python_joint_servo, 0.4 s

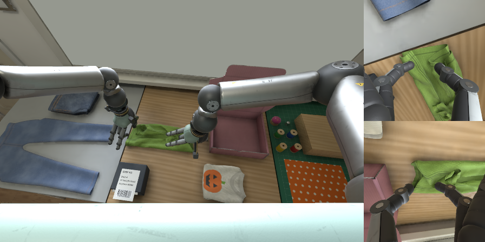R joints 79 25 -105 113 -68 -26 84, 435 -40 104, 17 12 -98, -2 99 12, 38, tips 0 -28 145, 23 101 131, 0 27 147, -23 101 131. L joints 85 38 -116 91 -63 -4 -68, 514 248 62, -3 2 -100, 85 -52 -3, 36, tips 0 28 145, 23 -102 129, 0 -26 146, -23 -102 129. Torso joints 797. Base. Head 0 57. Camera 125 1 749, 54 0 -84, 0 -100 0
right.servo_j([1.380, 0.428, -1.828, 1.973, -1.183, -0.460, 1.475])
right.gripper.move(0.038)
right.move_thumb(0.000, -0.028, 0.145)
right.move_index(0.023, 0.101, 0.131)
right.move_middle(0.000, 0.027, 0.147)
right.move_ring(-0.023, 0.101, 0.131)
left.servo_j([1.484, 0.661, -2.025, 1.592, -1.097, -0.076, -1.190])
left.gripper.move(0.036)
left.move_thumb(0.000, 0.028, 0.145)
left.move_index(0.023, -0.102, 0.129)
left.move_middle(0.000, -0.026, 0.146)
left.move_ring(-0.023, -0.102, 0.129)
torso.move(0.797)
base.move(0.000, 0.000, 0.000)
head.move(-0.001, 0.999)

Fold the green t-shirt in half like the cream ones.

right.servo_j([1.360, 0.430, -1.827, 1.995, -1.196, -0.515, 1.598])
right.move_thumb(0.000, -0.029, 0.145)
right.move_index(0.023, 0.103, 0.129)
right.move_ring(-0.023, 0.103, 0.129)
left.servo_j([1.556, 0.627, -2.023, 1.624, -1.171, -0.027, -1.303])
left.gripper.move(0.038)
left.move_thumb(0.000, 0.029, 0.144)
